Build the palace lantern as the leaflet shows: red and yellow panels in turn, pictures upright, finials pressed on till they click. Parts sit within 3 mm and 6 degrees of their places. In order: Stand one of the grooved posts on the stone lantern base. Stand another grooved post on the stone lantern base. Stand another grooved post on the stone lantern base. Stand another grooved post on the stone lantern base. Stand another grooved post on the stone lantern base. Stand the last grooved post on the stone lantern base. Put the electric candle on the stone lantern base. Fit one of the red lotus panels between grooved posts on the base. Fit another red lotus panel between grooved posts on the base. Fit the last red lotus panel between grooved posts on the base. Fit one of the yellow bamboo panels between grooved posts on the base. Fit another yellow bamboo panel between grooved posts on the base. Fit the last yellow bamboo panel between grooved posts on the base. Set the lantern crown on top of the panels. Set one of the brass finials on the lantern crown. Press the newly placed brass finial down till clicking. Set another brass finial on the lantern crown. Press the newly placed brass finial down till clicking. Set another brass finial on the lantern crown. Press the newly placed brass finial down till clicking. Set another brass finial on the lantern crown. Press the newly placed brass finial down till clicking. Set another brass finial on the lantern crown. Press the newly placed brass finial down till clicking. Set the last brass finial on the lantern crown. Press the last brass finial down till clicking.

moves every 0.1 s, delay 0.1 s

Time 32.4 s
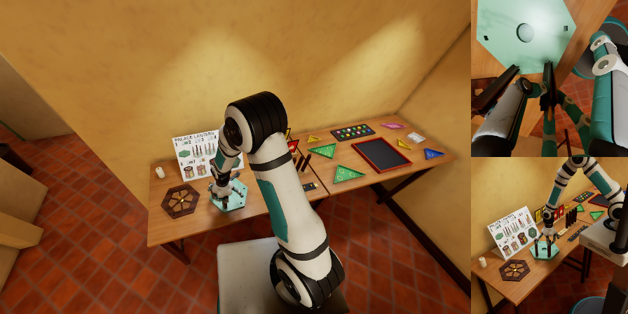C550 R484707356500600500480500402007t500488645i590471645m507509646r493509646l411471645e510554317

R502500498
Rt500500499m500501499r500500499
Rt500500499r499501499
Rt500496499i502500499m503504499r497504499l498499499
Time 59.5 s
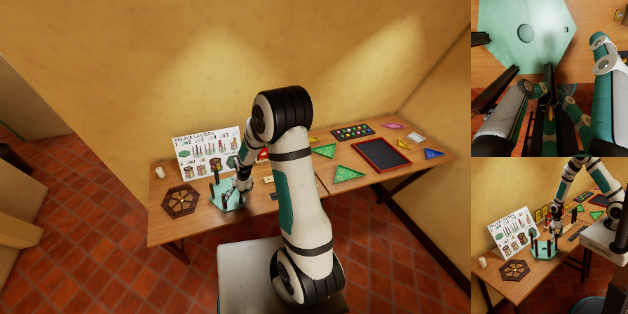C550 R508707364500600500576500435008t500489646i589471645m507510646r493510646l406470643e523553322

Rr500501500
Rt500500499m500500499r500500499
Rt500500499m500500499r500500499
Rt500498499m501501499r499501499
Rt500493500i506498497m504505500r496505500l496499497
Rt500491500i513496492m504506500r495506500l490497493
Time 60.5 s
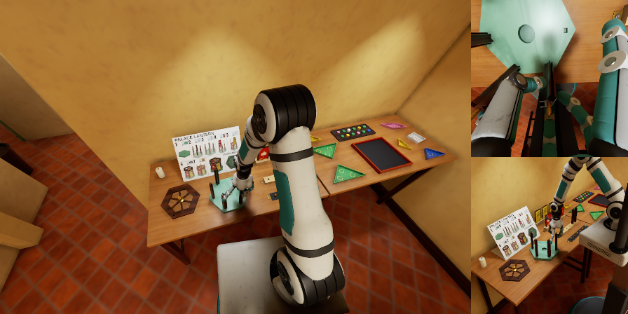C550 R508704365500600500576500435026t500479647i604466637m512517647r488517646l393465635e523551320

R504456500i506498495l496499496
R508456503499499500500i503499498
R518466509499496500500
R529480517500494500500
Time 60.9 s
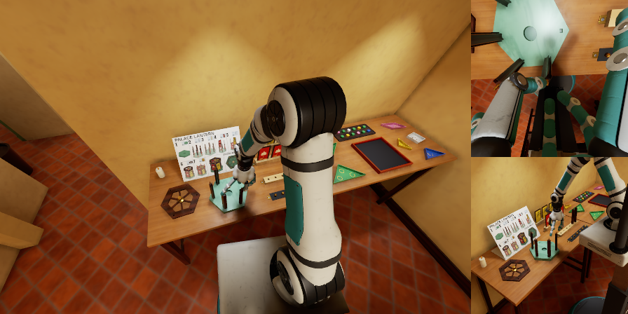C550 R509687365500600500576500435026t500479647i613464629m512517647r488517647l388464629e528542309

R539491523500491500500
R544497525500489500500
R546499526500487499500
R546499526500486499500i500500499
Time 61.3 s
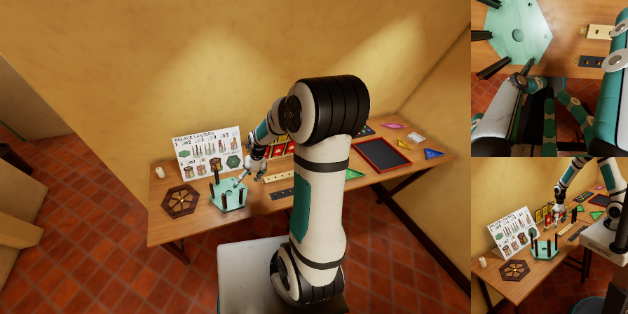C550 R524682375499600500584500445026t500479647i612464630m512517647r488517647l388464629e535541309

R546500525500485500500
R546499526501484500500
R546499526501484499500
R546499526500484499500i500500501
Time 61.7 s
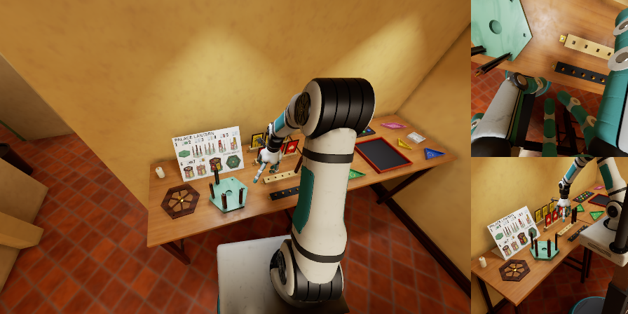C550 R544682387499600500594501466026t500479647i612464629m512517647r488517647l388464629e543545316

R546500525500484499500i501500500
R546499526501484500500
R545499526501484500500
R545499525500484499500
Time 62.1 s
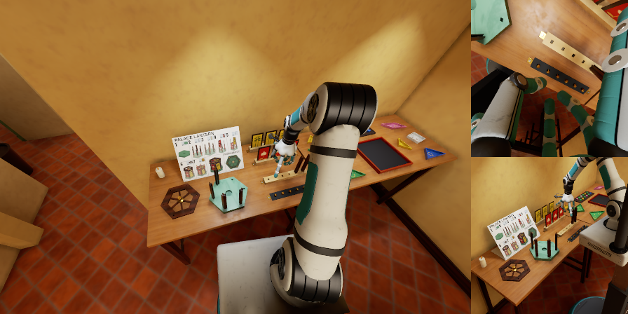C550 R564682398500600500599500490026t500479647i613464629m512517647r488517647l388464629e552551323

R545499525500485499500i501499499
R545499526501486500500
R545500526501488500500
R544501525500489499500
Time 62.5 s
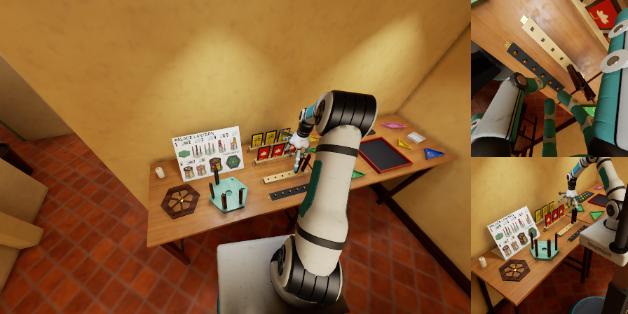C550 R583682410500600500599500513026t500479647i612464630m512517647r488517647l388464629e560560330

R538508521500491499500
R528519516501494500500
R516532509501496500500
R506541503
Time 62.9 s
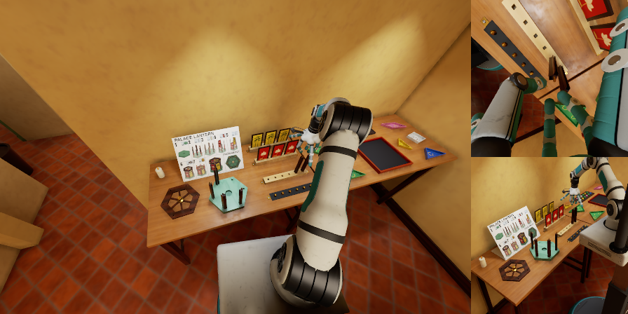C550 R599686420499600499596501526026t500479647i613463629m512517647r488517647l388464629e568573337

R500541500
R498533499
R499524498
R499517498
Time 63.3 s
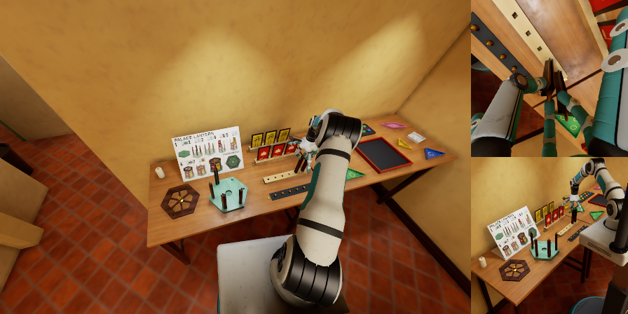C550 R601703421500600499596501528026t500479647i613463629m512517647r488517647l388464629e571584342

R500510499
hold
hold
hold
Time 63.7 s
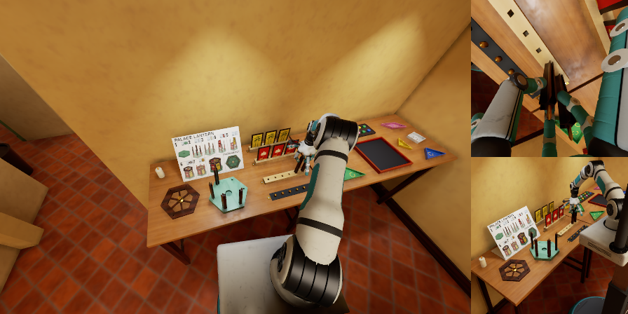C550 R601708421500600500596500528026t500479647i613463629m512517647r488517647l388464629e571587343

hold
R499499499
R498498499
hold
hold
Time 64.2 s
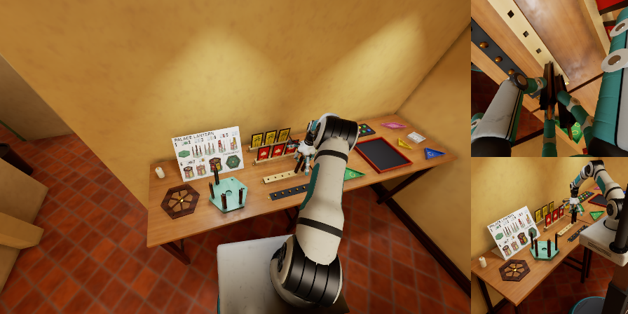C550 R600708421500600500596500528026t500479647i613463629m512517647r488517647l388464629e571586343

hold
Rt500503500m498498500r501498500
Rt500506500m497495500r503496500
Rm497495500r503496500
Rt500506500m496495500r503496500
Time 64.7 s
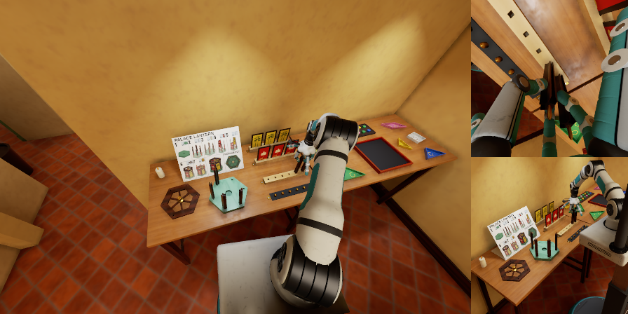C550 R600708421500600500596500528020t500483647i613463629m511514647r489515647l388464629e571586343

Rt500506500m496495500r503495500
Rt500506500m496495500r503495500
Rt500501499m499498499r502497500
Rt500511493i498501501m494491493r506493494l501500501
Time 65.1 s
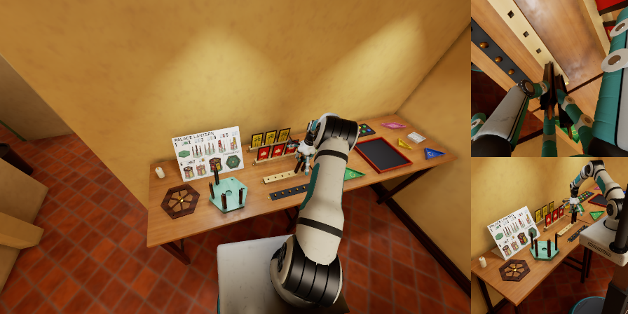C550 R601708421500600500596500528011t500487648i613463629m508511649r491512648l388464629e571586343

Rt500520487i496502504m489485488r510486489l503501503
Rt500526482i494502505m486481484r513483485l506501505
Ri494502505l506502505
Rt500524483i494502505l506502505
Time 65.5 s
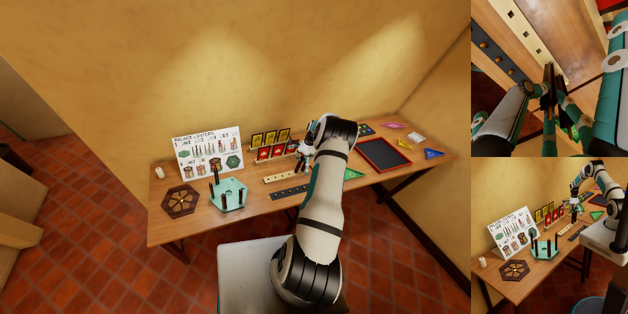C550 R600708421500600500596500528008t500489647i608465633m507510647r493510646l391465632e571586343

Ri494502505l506502505
Ri494502504l506502504
Ri494502504l506502504
R499497498i495502503l506502504
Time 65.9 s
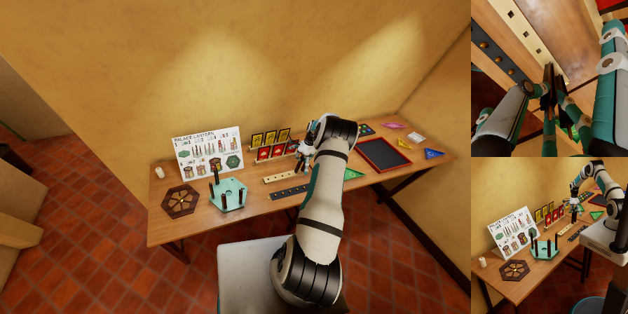C550 R600708421500600500596500528008t500489647i601467639m507510647r493510646l399467638e571586343

R499492498i494502504l507502504
R500484499i494502503l507502504
R500473499l507502504
R497464498
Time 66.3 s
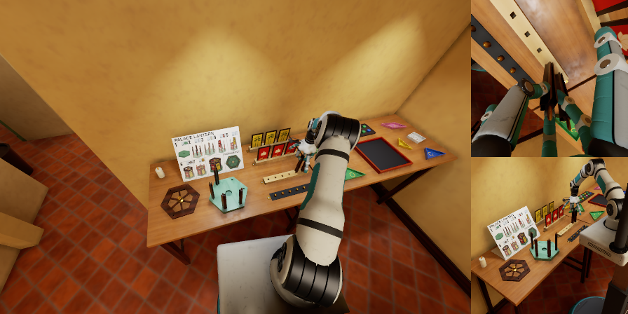C550 R600704421500600500596500528008t500489647i594470643m507510647r493510646l406469643e571584342

R487464497500497500500i496501502l504501502
R475470495500492500500
R461481494500486500500
R451490492500481500500
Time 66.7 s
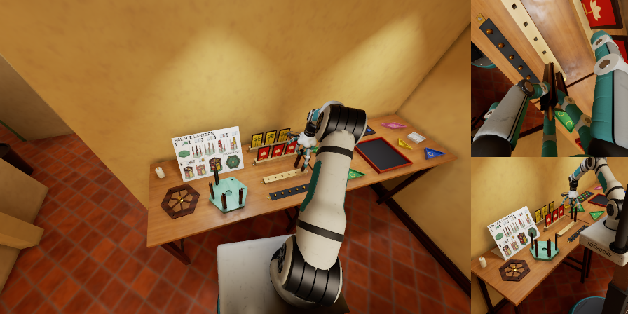C550 R593690420500600501593500536008t500489647i590471645m507510647r493510646l411471645e567574338

R446494491499478500500
R445494491499475500500
R445494491500474500500
R446495491500473501500
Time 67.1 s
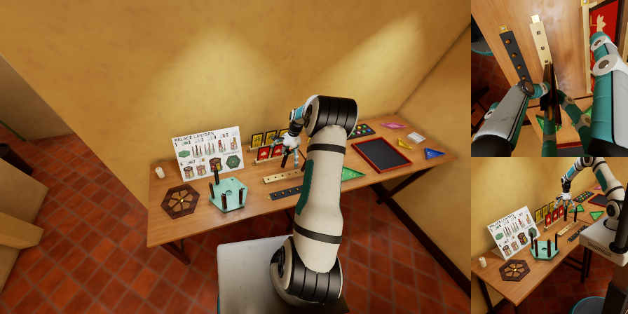C550 R570688416501600500575500566008t500489647i589471645m507510647r493510646l411471645e556565335

R446495491500473501500
R446494491500474500500
R446494491500475500500
R446494491500477501500
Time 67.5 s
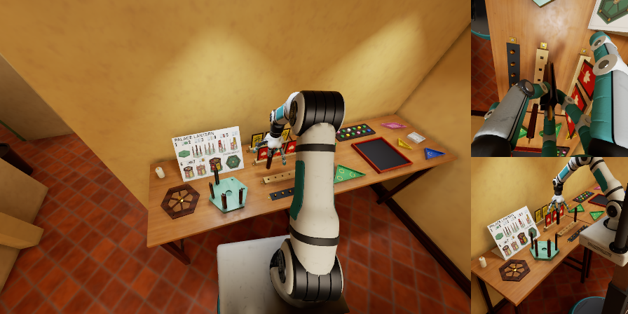C550 R546685413501600500544499590008t500489647i589471645m507510647r493510646l411471645e545560332

R447495491500481501500
R447494491500485501500
R447494491500492500500
R447495491
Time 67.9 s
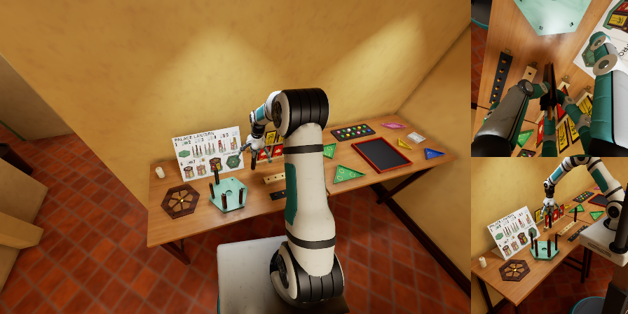C550 R522683409500600501518499598008t500489647i589471645m507510647r493510646l411471645e535557330

R447495491
R449497492
R458507493
R470519495
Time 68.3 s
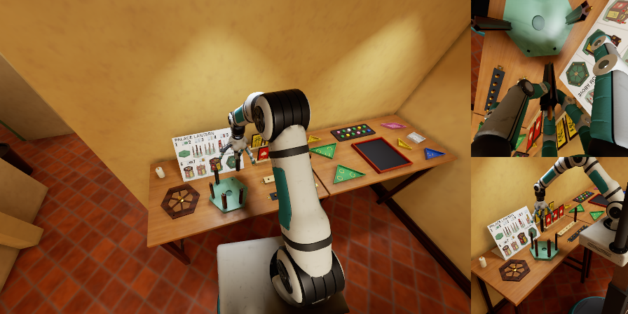C550 R500682406501600501518499598008t500489647i589471645m507510647r493510646l411471645e524557328

R485528496
R495531498m488481485
R501527499500500501500
R501519499
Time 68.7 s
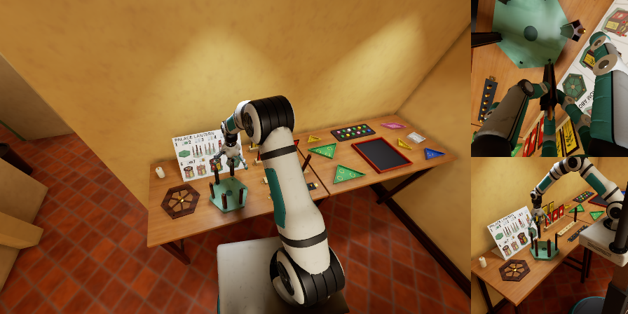C550 R493695404501600500518500598008t500489647i589471645m507510647r493510646l411471645e519564331

R501509499
hold
hold
hold
hold
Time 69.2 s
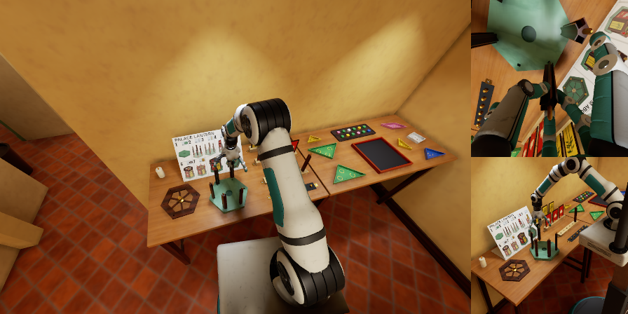C550 R493699405500600500518500598008t500489647i589471645m507510647r493510646l411471645e518567334

R502499499
R503499499
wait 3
R501500499
R501502499
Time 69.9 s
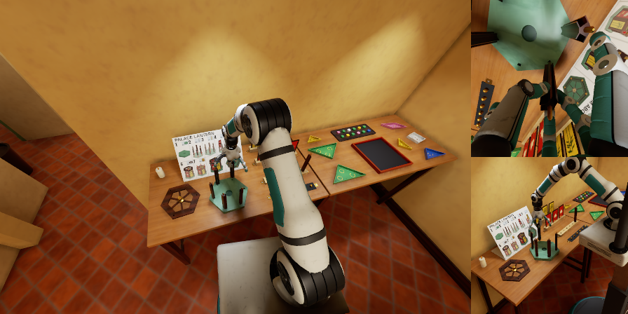C550 R494699404500600500518500598008t500489647i589471645m507510647r493510646l411471645e519567334

R501504498
R501505498
R501505498
R501504499
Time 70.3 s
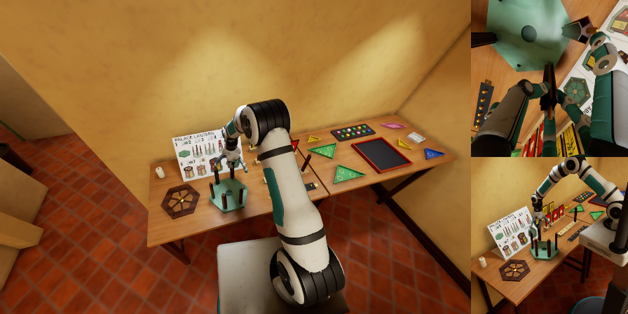C550 R493701404500600500518500598008t500489647i589471645m507510647r493510646l411471645e518568334

R501504499
R501505499
R501505499
R501504499
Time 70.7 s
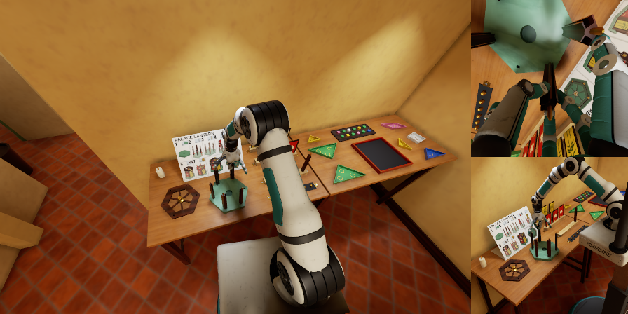C550 R493703404500600500518500598008t500489647i589471645m507510647r493510646l411471645e518569335

R501504499
R501504499
R502504499
R502505499
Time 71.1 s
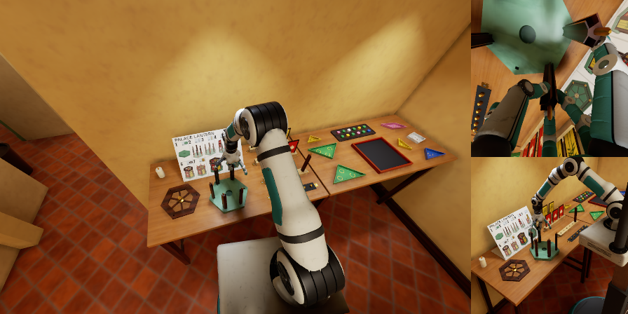C550 R493706404500600500518500598008t500489647i589471645m507510647r493510646l411471645e517570336

R501505499
hold
R501499499
hold
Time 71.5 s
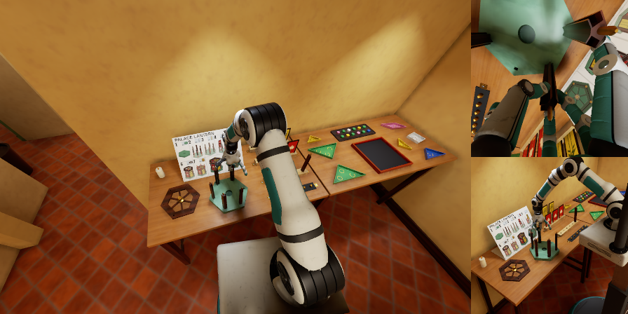C550 R493707404500600500518500598008t500489647i589471645m507510647r493510646l411471645e517571337

hold
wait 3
R501499499t500515491m492488492r507490493
R501498499t500503499m499498499r501498499
Rt500499500m501500500r500501500
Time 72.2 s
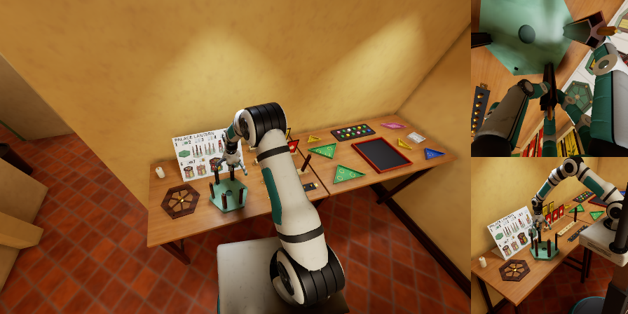C550 R493707404500600500518500598008t500489647i589471645m507510647r492511646l411471645e517571337

Rm500500499
Rt500500499m500500499r500500499
Rt500500499m500501499r499500499
Rt500497499m502503499r497503499
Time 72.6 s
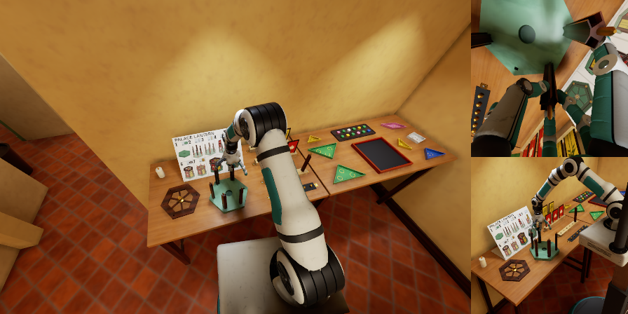C550 R493707404500600500518500598012t500487647i589471645m508511647r492512646l411471645e517571337

Rt500491499i511496494m505507500r495507500l489497494
Ri513496492m504505500l484495491
R501493499t500495500i516495489r498503501l482494489
R501484499t500499501i512496491l488496491
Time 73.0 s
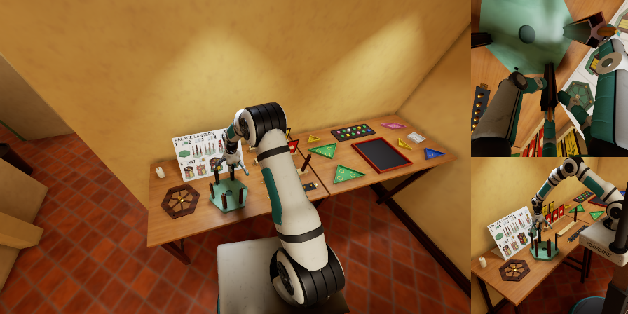C550 R493707404500600500518500598027t500479646i599468640m512517646r487518646l398467639e517571337

R501471499i509497493
R502459499t500501500i506498495l496499497
R506453500500501500500i505498496
R512455501500502500500l496499496
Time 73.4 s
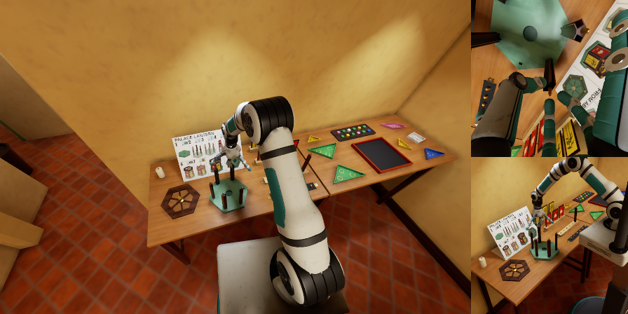C550 R494693404500600501518499598027t500479647i610464631m513517646r487518647l391465633e519564332

R525467503500506500500l497499497
R540483506499512500500
R551493508499517500500
R555497508500520500500
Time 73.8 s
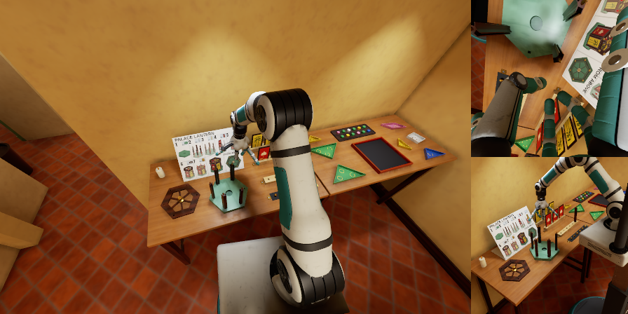C550 R507681407500600500531500595027t500479646i613463629m513517646r487518647l388464630e526557328

R557499508500522500500
R557499508500524500500
R557499508500525500500
R557499508501525499500
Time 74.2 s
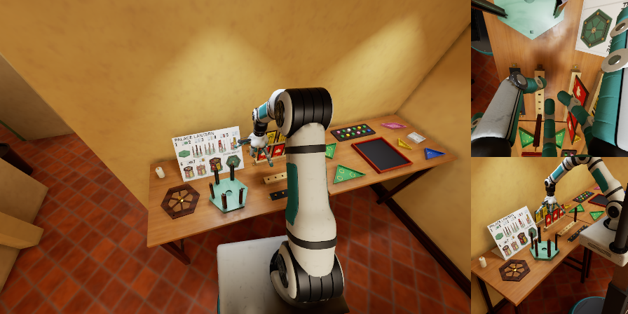C550 R531681411499600500561501579027t500479646i613463629m513517646r487518647l388464630e536557329

R558500508500525499500
R557500508500524500500
R557499508500523500500
R557498508500521499500
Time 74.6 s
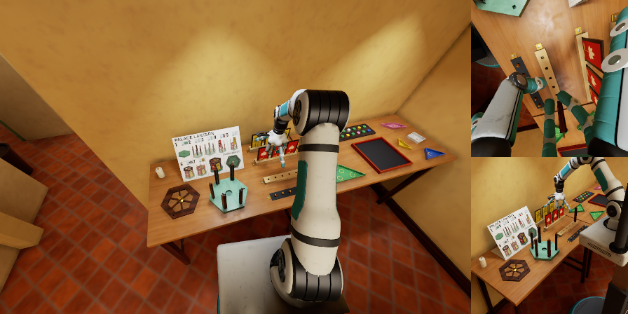C550 R555681415499600500586501551027t500479646i613463629m513517646r487518647l388464630e547559331

R557499508500517499500
R556499508501513500500
R556500508501508500500
R556499508
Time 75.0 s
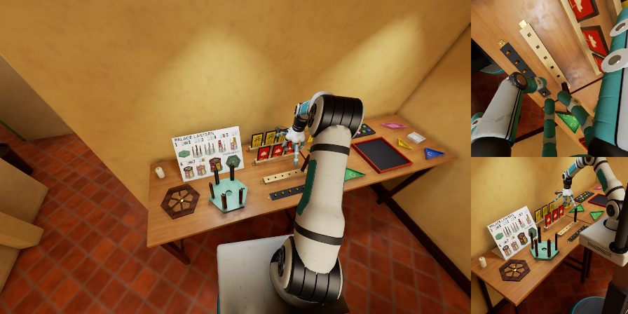C550 R580681419499600500596501529027t500479646i613463629m513517646r487518647l388464630e558564334

R556499508500500499500
R556499508
R550506507
R539517505
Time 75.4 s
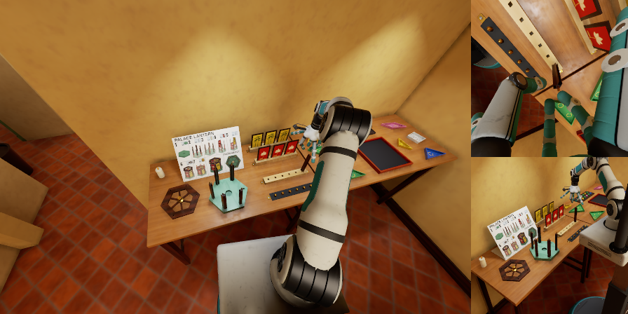C550 R604681423500600500596500528027t500479646i613463629m513517646r487518647l388464630e569573337

R523531502
R509542501
R501543500
R499536499
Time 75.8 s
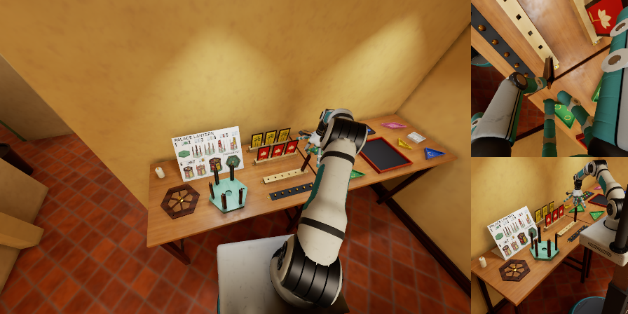C550 R613697424500600500596501528027t500479646i613463629m513517646r487518647l388464629e575586341

R499525499
R499518498
R499511498
hold
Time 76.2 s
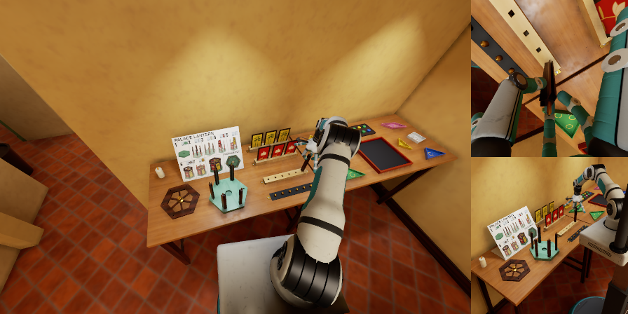C550 R613708424500600500596500528027t500479646i613463629m513517646r487518647l388464629e576594343

hold
hold
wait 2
R498498499
hold
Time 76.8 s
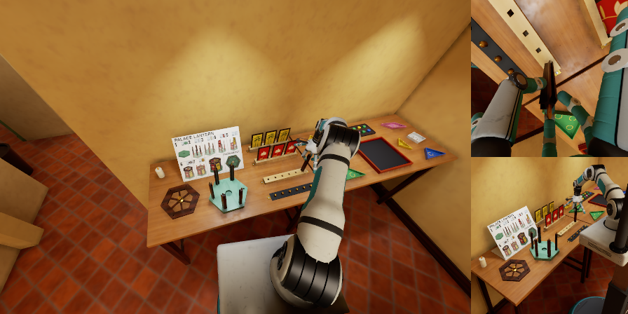C550 R613708424500600500596500528027t500479646i613463629m513517646r487518647l388464629e577594343

hold
hold
Rt500503500m498497500r502497500
Rt500505500m497496500r503496500
Rr503496500
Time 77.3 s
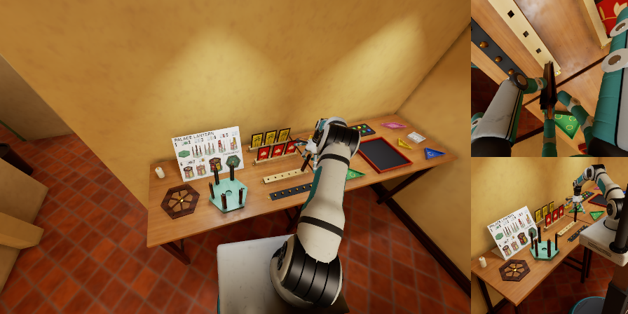C550 R612708424500600500596500528024t500481646i613463629m512516647r488516647l388464629e576594343

Rt500505500m497496500r503496500
Rt500505500m497496500r503496500
Rt500505500m497496500r503495500
Rt500505500m497496500r503495500
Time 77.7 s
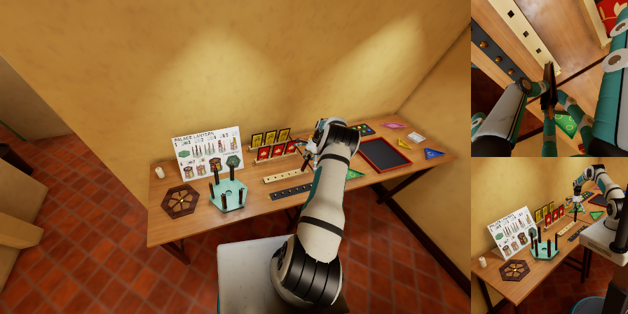C550 R612708424500600500596500528012t500487647i613463629m509512647r491512647l388464629e576594343

Rt500505497m497496497r503496497
Rt500514491i497501503m492490492r508489492l505501504
Rt500522483i494502505m488484486r512483485l506502505
R499499499t500523483i493503506m488483486r513482485l506502505
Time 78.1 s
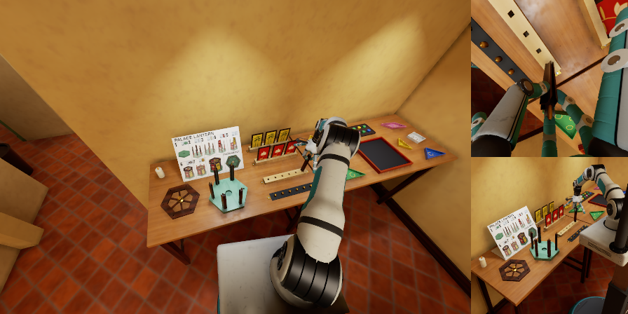C550 R612708424500600500596500528009t500488646i612464630m507510646r492510647l390464631e576594343

Rt500522484i494502505l506502505
Rt500521485i494502505r512483486l506502505
Ri494502505l506502504
Ri494502504l506502504
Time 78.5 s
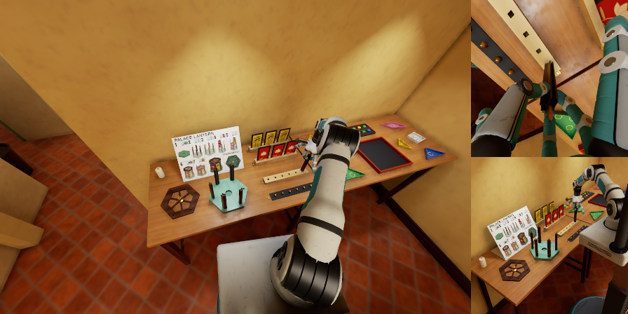C550 R612708424500600500596500528008t500489646i604466637m507510646r493510646l397466637e576594343

R500494498l506502504
R500488498l507502504
R499477499i496501502l507502504
R499467499i495502503
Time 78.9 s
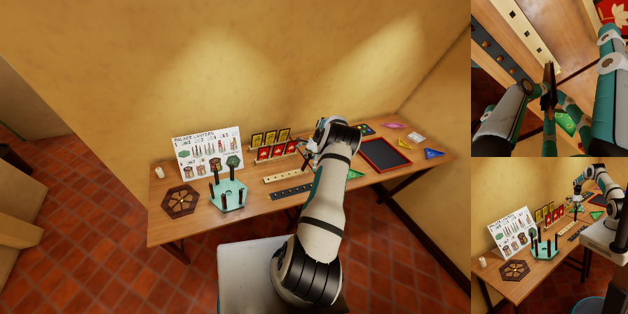C550 R612705424500600500596500528008t500489646i598468640m507510646r493510646l405469642e576592343

R492464497i494502503l505502502
R482467492
R469475489i496501502
R458485485i496501502
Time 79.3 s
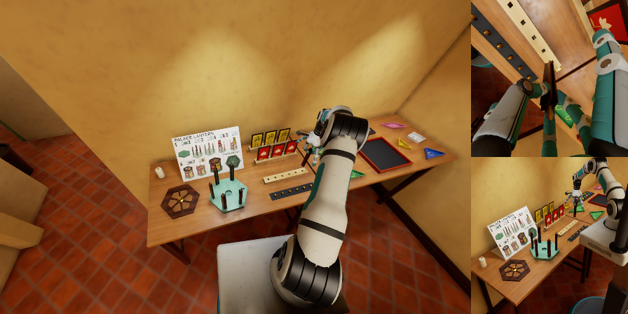C550 R607691422500600501596500528008t500489646i592470644m507510646r493510646l411471645e573581340

R451493482499499500500
R449495481
R450495481
R450494481500499501500
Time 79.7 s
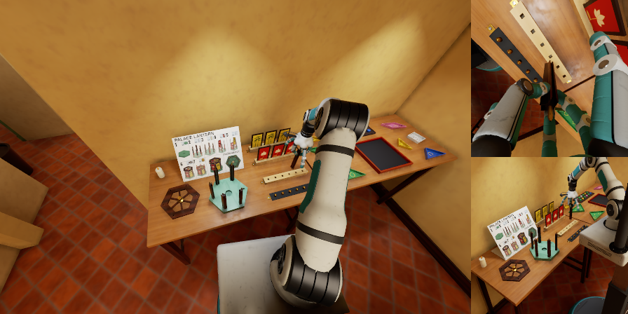C550 R587688415501600500596499529008t500489646i589471645m507510646r493510646l411471645e564568335

R450495482
R450495482
R450495481500499500500
R450495481
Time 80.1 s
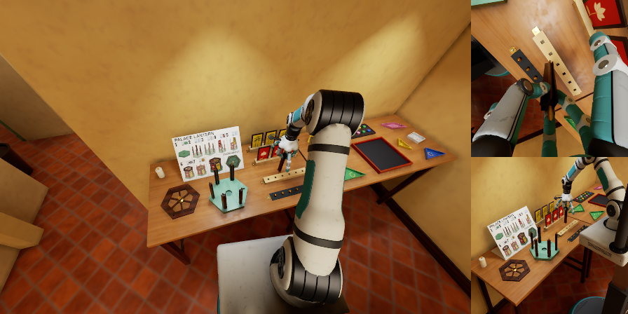C550 R565686407500600500595500530008t500489646i589471645m507510646r493510646l411471645e553559330

R451495482
R451495482499499501500
R451495482
R451495481
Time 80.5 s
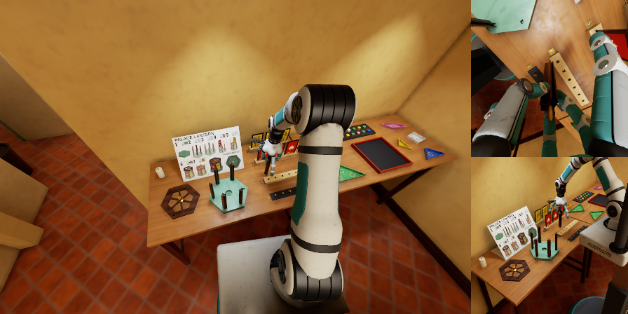C550 R543684400500600500595500531008t500489646i589471645m507510646r493510646l411471645e544553325

R451495481
R451495482500499501500
R456501483
R463510486
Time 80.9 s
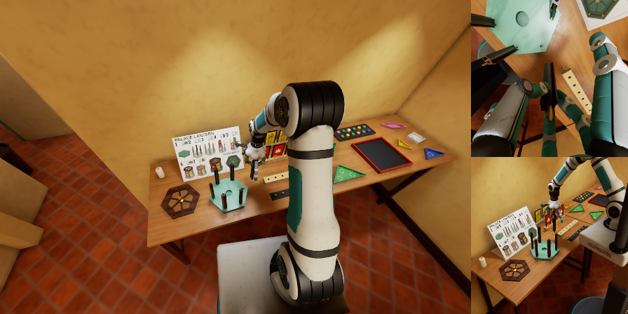C550 R521683392500600500595500532008t500489646i589471645m507510646r493510646l411471645e534549320

R476522490
R489530495
R497530498
R501523499
